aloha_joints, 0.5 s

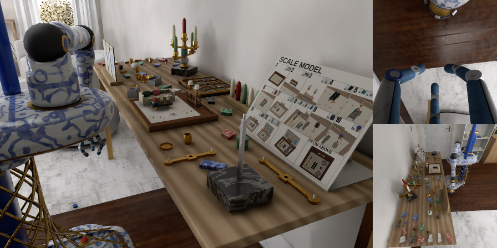R joints -64 89 11 78 -41 17 -34, 197 424 513, 0 0 -100, -75 66 0, 46, tips 0 -31 147, 27 15 147, -27 16 147. Torso joints 538. Base. Camera 14 -940 1231, 42 81 -40, 89 -46 0
[-1.115, 1.556, 0.187, 1.369, -0.717, 0.290, -0.600, 0.32, 0.000, -0.031, 0.147, 0.027, 0.015, 0.147, -0.027, 0.016, 0.147, 0.538, 0.000, 0.000, 0.000]

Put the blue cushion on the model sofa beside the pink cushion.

[-1.114, 1.556, 0.188, 1.368, -0.717, 0.290, -0.601, 0.33, 0.000, -0.031, 0.147, 0.027, 0.016, 0.147, -0.027, 0.015, 0.147, 0.538, -0.003, 0.081, 0.000]
